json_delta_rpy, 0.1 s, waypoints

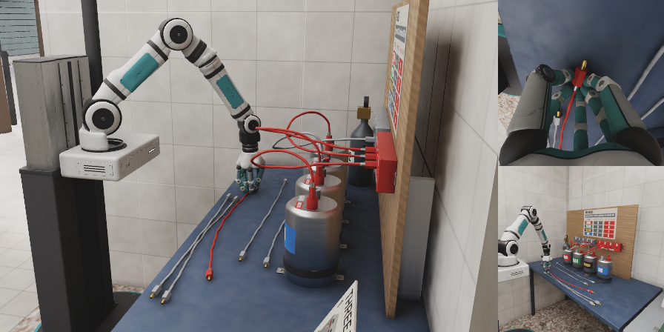R 497 281 18, 5 0 -100, 70 -71 4, 15, tips 0 -30 147, 16 -3 150, 5 4 150, -6 8 150, -20 -9 148. Base. Camera 868 -1380 635, -21 93 -29, 97 23 0

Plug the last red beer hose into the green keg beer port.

{"arm": {"position": {"x": -1.8, "y": 0.1, "z": -5.5}, "rotation": {"roll": 0.1, "pitch": 0.1, "yaw": -0.1}, "grip": 0.01, "thumb": {"thumb_x": 0.0, "thumb_y": 1.6, "thumb_z": -0.5}, "index": {"index_x": -10.1, "index_y": 1.8, "index_z": -2.2}, "middle": {"middle_x": -2.3, "middle_y": -0.5, "middle_z": -1.1}, "ring": {"ring_x": 6.0, "ring_y": -7.5, "ring_z": -1.9}, "little": {"little_x": 1.1, "little_y": 3.2, "little_z": -1.2}}, "base": {"forward": -0.1, "left": -0.3, "turn_left": 0.0}}
